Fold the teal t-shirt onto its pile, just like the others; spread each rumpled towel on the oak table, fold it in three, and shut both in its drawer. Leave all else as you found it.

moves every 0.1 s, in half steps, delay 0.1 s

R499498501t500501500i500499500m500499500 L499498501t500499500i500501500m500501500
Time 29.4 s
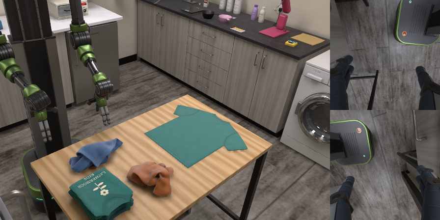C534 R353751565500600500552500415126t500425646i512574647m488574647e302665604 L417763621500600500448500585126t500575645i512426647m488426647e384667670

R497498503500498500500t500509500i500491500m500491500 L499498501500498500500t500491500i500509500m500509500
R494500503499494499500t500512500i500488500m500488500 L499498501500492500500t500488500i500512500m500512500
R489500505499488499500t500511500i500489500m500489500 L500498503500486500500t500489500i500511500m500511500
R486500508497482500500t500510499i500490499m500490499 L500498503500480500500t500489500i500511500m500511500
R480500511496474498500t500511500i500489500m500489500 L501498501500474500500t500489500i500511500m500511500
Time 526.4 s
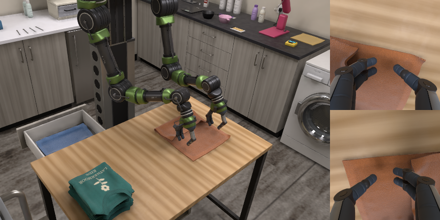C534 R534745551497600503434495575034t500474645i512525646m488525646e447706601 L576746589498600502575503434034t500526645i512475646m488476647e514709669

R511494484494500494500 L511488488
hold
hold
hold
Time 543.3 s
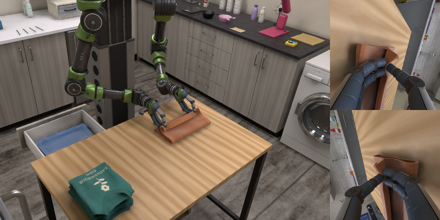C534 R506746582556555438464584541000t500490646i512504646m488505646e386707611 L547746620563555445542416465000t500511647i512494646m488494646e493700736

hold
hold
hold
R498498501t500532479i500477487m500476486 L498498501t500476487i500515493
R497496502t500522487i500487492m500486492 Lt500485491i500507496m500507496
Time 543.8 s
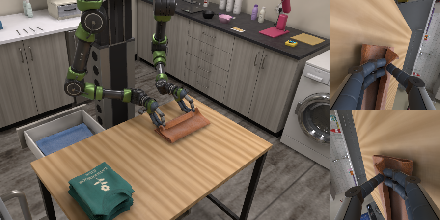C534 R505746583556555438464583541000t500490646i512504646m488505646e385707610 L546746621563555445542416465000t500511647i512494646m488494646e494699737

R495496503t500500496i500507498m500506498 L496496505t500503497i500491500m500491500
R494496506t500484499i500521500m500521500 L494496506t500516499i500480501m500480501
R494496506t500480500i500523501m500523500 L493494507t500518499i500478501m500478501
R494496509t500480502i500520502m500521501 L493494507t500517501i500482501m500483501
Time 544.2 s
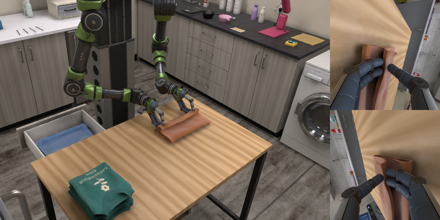C534 R504745584556555438464584541013t500484644i512515645m488514646e385707610 L545745622563555445542416465017t500518645i512484646m488484646e494699738

R490496511t500491501i500509501m500509501 L490496511t500507500i500492500m500493500
R489496512t500498501i500504501 L490498514i500498500
R485496514t500501500i500500501m500499500 L486498516
R485496517i500499500m500499500 L485496517
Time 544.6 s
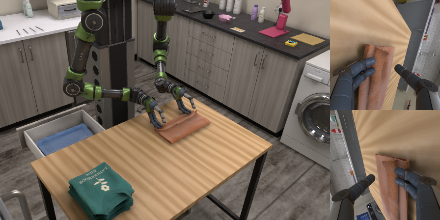C534 R503745585556555438464584541040t500471646i512528647m488528647e384706609 L544745623563555445542416465039t500529645i512472646m488472646e496698740

R483496518501500502500 L485494517501500502500
R483494518503500505500 L485494517505500504500
R485492517507500507500 L485492517507500507500
R485492517511500510500 L482492516511500510500
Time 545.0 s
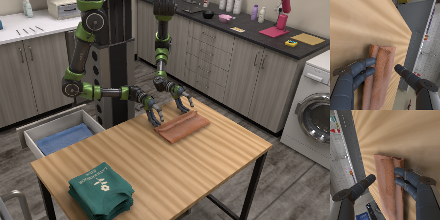C534 R500744588555556438462583542038t500472645i512527647m488527647e383706606 L542744626563556446543417464039t500529645i512472646m488472646e500696742

R485490517511500510500 L482490516511500510500
R485490517511500510500 L482490516512500511500
R486490516510500508500 L486490516511500510500
R489490512509500506500 L489492512
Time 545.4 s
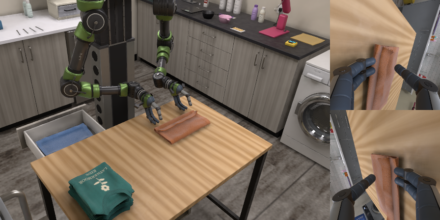C534 R498743591552563442458578547038t500472645i512527647m488527647e382705604 L539743629559563449547422459039t500529645i512472646m488472646e503694745

R493494507506500506500 L493494507505500504500
hold
hold
hold
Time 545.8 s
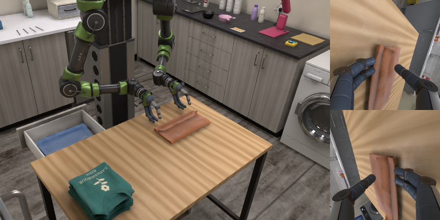C534 R497742592550566444456575549038t500472645i512527647m488527647e381704603 L538742630558565451549424457039t500529645i512472646m488472646e505693746

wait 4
R502500499
hold
hold
hold
R501496497505500504500 L503496498503500505500
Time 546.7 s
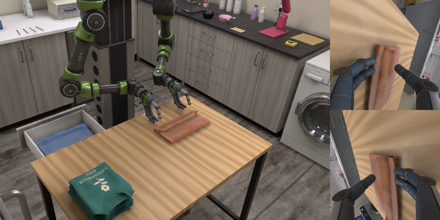C534 R497742592550566444456575549038t500472645i512527647m488527647e381704603 L538742630558566451549424457039t500529645i512472646m488472646e505693746

R502492492510500508500 L508492495509500511500
R506488487517500515500 L513488491515500519500
R508484483522500519500 L517484486518500524500
R510482479524498523500 L520482483520500528500
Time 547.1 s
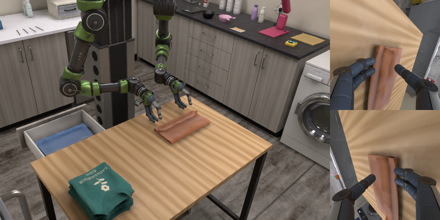C534 R497741591546572448452570554038t500472645i512527647m488527647e381704605 L539741629553572455554430453039t500529645i512472646m488472646e500693746

R511482476525498524500 L520480480519500530500
R513482475528498525500 L522480479521500532500
R513484475528498525500 L525480479521500532500
R515486476528498525500 L525484479522500531500
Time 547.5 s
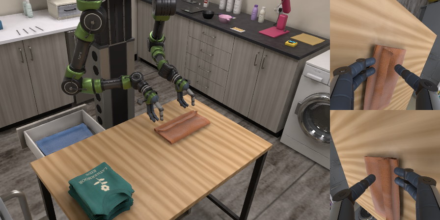C534 R499739587536584459444554562038t500472645i512527647m488527647e383706612 L542739627541584464565446447039t500529645i512472646m488472646e488697740

R516488473528498525500 L524488478522500531500
R516492473528498525500 L524492478524502530500
R518494472528498525500 L524494478526502529500
R518498472528500525500 L524498478527502528500
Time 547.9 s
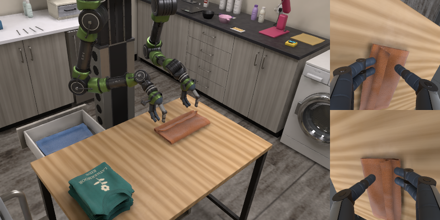C534 R501738584524593473437536569038t500472645i512527647m488527647e391709618 L546738624526593476573464442039t500529645i512472646m488472646e483703727

R518500472529500527500 L524500478527502528500
R516502473529500527500 L525502479528502529500
R516504473529500527500 L523504480527500528500
R514506474529500527500 L521506481527500528500
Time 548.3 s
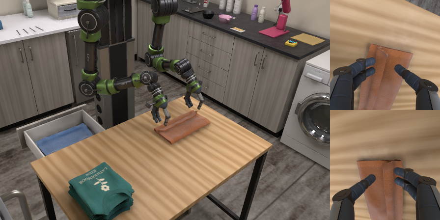C534 R503738579510599489433515573038t500472645i512527647m488527647e405712619 L550738620511599490576485437039t500529645i512472646m488472646e488709710

R514508477529500527500 L520508483527500528500
R513510480531500525500 L519510485528500529500
R510512482531500525500 L517512486530500528500
R509514485531500525500 L512512490530500528500
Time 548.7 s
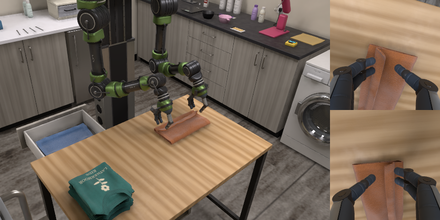C534 R506740576496600505433493574038t500472645i512527647m488527647e419712616 L553740618496600505577507437039t500529645i512472646m488472646e496712695

R507516488529498527500 L509514492529500527500
R505518492529500527500 L506518494529500527500
R502518496529500527500 L503520498531500525500
R499518498528500525500 L500518500528500525500
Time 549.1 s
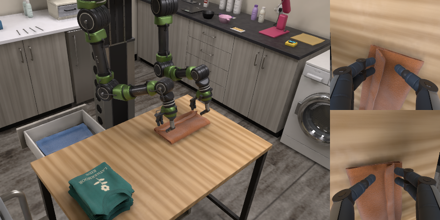C534 R506743574481596521435472571038t500472645i512527647m488527647e430711610 L554743617481596521574528440039t500529645i512472646m488472646e504712684

R498518501527500523500 L498516501527500523500
R497516502522500519500 L498514501522500519500
R498512504517500515500 L497512502517500515500
R498506504511500510500 L497506502511500510500
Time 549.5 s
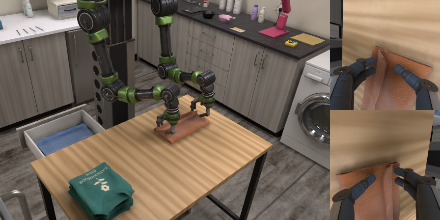C534 R506746575470589534440454565038t500472645i512527647m488527647e437710606 L554745617469589534570545445039t500529645i512472646m488472646e509711676

hold
R498500501 L498500501
hold
hold
hold
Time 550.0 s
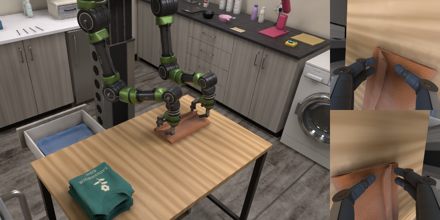C534 R506746575467587537441450564038t500472645i512527647m488527647e440709604 L554746617466586537568550447039t500529645i512472646m488472646e511710673

R495500503 L495500503
R493500507501500502500 L493500507501500502500
R487502513 L487502513
R485502517504500502500 L483502518504500502500
R482502521504500502500 L480502520504500502500
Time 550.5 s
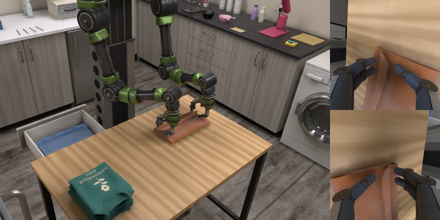C534 R505746576466586538442449563038t500472645i512527647m488527647e439709605 L553746618466586538568550447039t500529645i512472646m488472646e511710674

R481500522504500502500 L480500520
R481498522 L480498520
R479496523 L479496523
R479494523 L479494523
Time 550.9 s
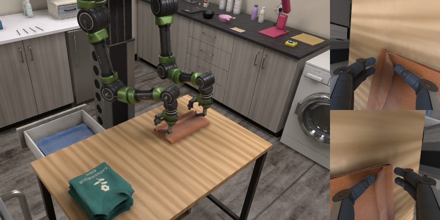C534 R502747579465585539442448562038t500472645i512527647m488527647e437710606 L550747621465585539568552448039t500529645i512472646m488472646e509711676

R477494524499500498500 L477494524499500498500
R477492524496500498500 L477492524496500498500
R476490525494500494500 L477492527494500494500
R475490528491500494500 L475490528493500493500
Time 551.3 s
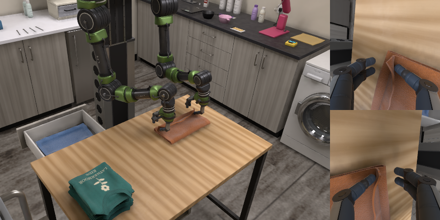C534 R499746583466586538442449563038t500472645i512527647m488527647e433711608 L547746625466586538568551447039t500529645i512472646m488472646e506712680

R475490528493500493500 L475490528493500493500
R475492528493500493500 L475490528493500493500
R475492528493500493500 L475492528491500494500
R477494527491500494500 L476494525491500494500
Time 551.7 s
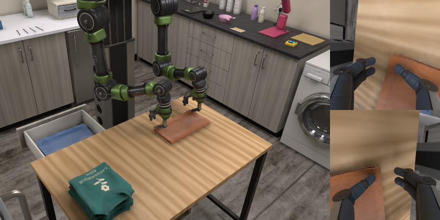C534 R495744587470589535440454565038t500472645i512527647m488527647e427712612 L543744629469589535570546445039t500529645i512472646m488472646e502712686

R477494524491500494500 L477496524493500493500
R480496520 L481496522494500494500
R484498515495500496500 L485498517
R490498511 L490498511
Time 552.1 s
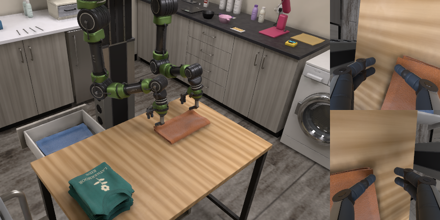C534 R492744590472591531438459567038t500472645i512527647m488527647e421712615 L540744633473591531571541443039t500529645i512472646m488472646e497712693

R494500506
hold
hold
hold
hold
